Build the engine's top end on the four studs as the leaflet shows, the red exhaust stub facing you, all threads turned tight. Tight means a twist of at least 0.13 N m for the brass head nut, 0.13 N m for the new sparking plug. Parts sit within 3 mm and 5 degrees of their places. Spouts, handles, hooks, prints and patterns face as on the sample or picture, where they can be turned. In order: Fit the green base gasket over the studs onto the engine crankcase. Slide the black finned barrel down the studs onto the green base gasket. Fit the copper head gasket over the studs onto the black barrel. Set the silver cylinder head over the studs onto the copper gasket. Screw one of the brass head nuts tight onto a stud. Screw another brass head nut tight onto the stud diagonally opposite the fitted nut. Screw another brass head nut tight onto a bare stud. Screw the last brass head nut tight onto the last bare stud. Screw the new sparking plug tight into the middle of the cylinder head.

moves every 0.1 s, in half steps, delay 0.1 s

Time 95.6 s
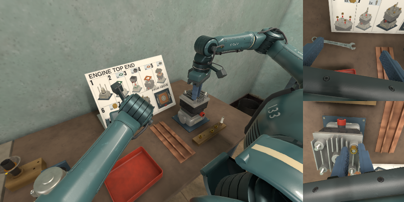C535 R547582379499600501443500418019e618531404 L475581346471570565592501540110e465549239

R500500500500484500500
R500500500500544500500
R500500500500588500500e501482494
R500500500500608500496
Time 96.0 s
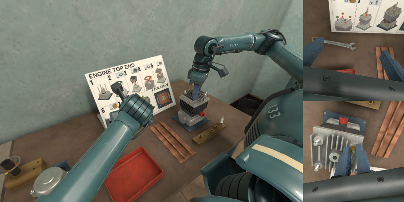C535 R547582379499600501433500426012e618531404 L475581346471570565592501540110e465549239

R500500500500610500500
R500500500500612500500e500478492
R500500500500612500500
R500500500500612500500
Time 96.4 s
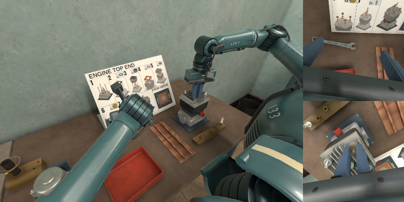C535 R547582379499600501401499487011e618528403 L475581346471570565592501540110e465549239

R500500500500610500500e501474490
R500500500500610500500
R500500500500612500500
R500500500500612500500e501476488
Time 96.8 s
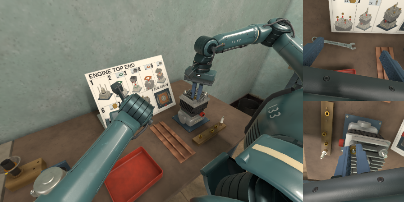C535 R547582379499600502428498570011e619522400 L475581346471570565592501540110e465549239

R500500500500612500500
R500500500498612500500e500472484
R500500500498610500500
R500500500500610500500
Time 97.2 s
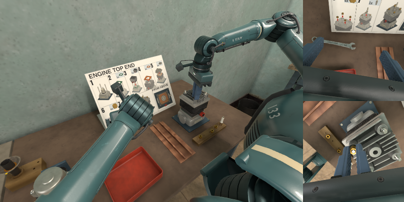C535 R547582379499600501500499600011e619516397 L475581346471570565592501540110e465550239

R500500500500612500500
R500500500500612500500e497468481
R500500500500610500500
R500500500500610500500
